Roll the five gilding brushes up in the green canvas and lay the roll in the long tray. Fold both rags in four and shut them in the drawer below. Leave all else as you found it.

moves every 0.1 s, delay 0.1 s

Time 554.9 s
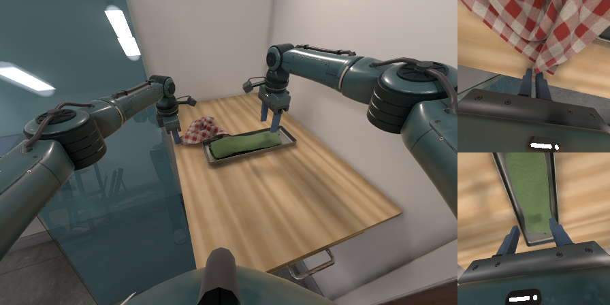C542 R537586384499600503467497594061e569528315 L452606387501600507534506406004e436545310 E498542

hold
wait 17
L500502501
hold
hold
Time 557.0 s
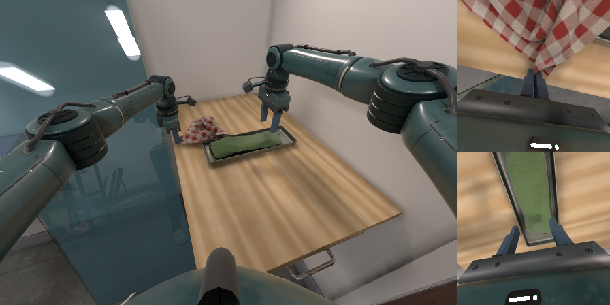C542 R537586384499600503467497594061e569528315 L452606387501600507534506406004e437545310 E498542

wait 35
L500497501502501499500
L501492501504501497500
L502486501507501496500
L503481500508501495500
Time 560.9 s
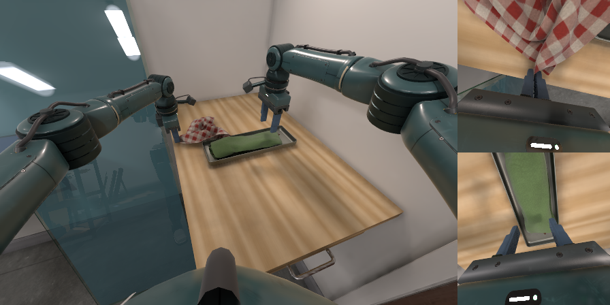C542 R537586384499600503467497594061e569528314 L452604387503599510533509406004e429543309 E498542

L503479499509501494500
L502479499509501494500
L502482499507501496500
L502487500505501497500
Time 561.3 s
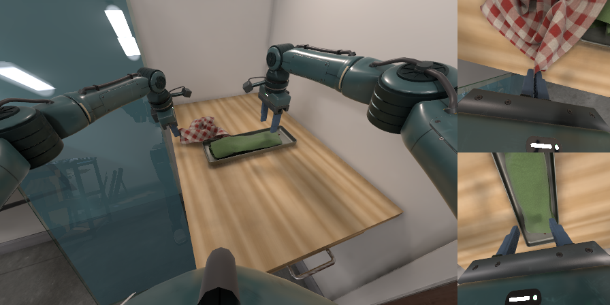C542 R537586384499600503467497594061e569528314 L453595387511597523533519407004e417540305 E498542

L502494500
hold
hold
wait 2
L499501500
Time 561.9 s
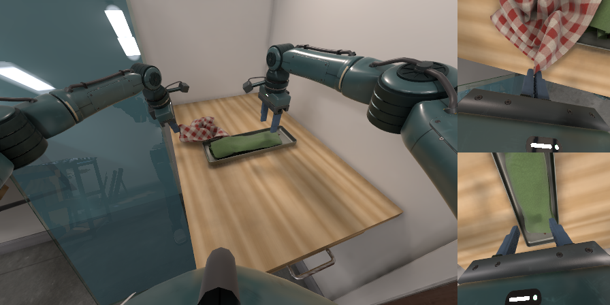C542 R537586384499600503467497594061e569528314 L454593387513596526532521408004e415540305 E498542

hold
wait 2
L503493500503500500500
L506485500506501500500
L509474500510501500500
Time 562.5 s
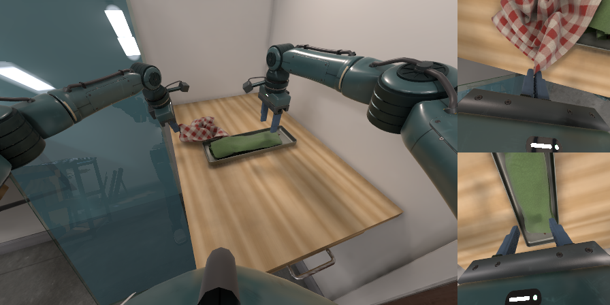C542 R537586384499600503467497594061e569528314 L455590387513595530532525408004e413539304 E498542

L511468501512501500500e487483493
L512464500513502500500
L513463500513502500500
L513463500513502500500
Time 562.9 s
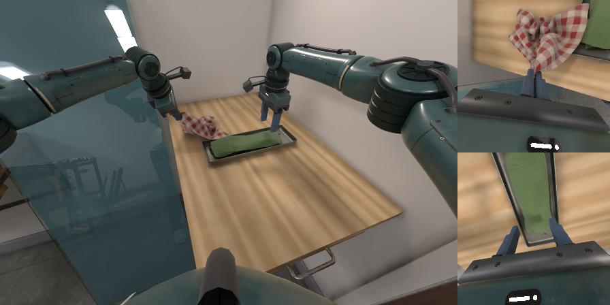C542 R537585384499600503467497594061e569528314 L460575387513588546530541414004e408532301 E498542

L512464499512501501500
L510464497511501501500
L509463496509501501500
L507464495507501502500
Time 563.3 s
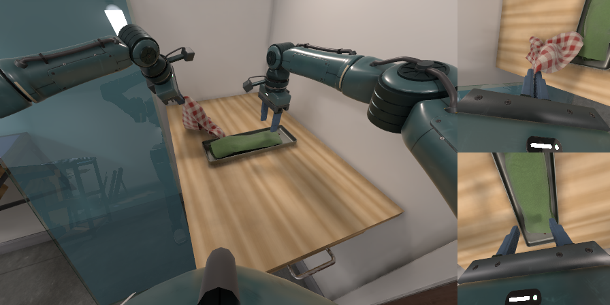C542 R537585384499600503467497594061e569528314 L464560386513579560528555421004e406527299 E498542

L507464495507500502500e500483497
L507463495508500502500e500481496
L507463495508501502500
L507464495507501502500
